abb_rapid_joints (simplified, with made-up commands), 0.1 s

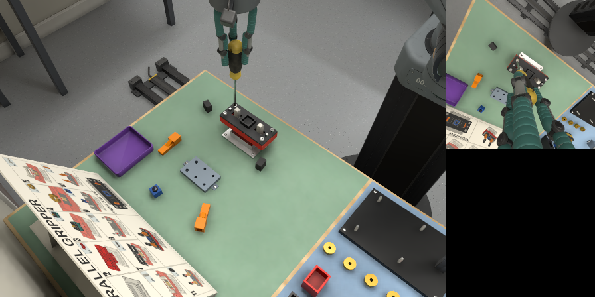R joints -11 80 34 78 -22 80 10, 365 -363 239, 1 -1 -100, -98 20 -1, 34. Torso joints 754. Base. Camera 840 80 809, -40 -41 -82, -69 73 -3
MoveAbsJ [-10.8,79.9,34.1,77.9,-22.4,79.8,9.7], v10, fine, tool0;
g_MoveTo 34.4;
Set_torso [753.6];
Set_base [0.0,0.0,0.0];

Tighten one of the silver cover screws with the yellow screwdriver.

MoveAbsJ [-11.2,80.5,35.4,77.2,-22.4,79.7,20.6], v60, fine, tool0;
g_MoveTo 22.1;
